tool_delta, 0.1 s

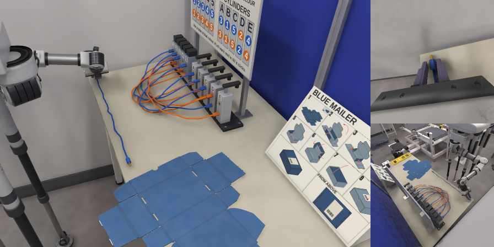R -453 824 1401, -29 71 65, 92 1 39, 22. Base. Camera 847, 0 63 78, 100 0 0

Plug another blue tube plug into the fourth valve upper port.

R497500506500500500500
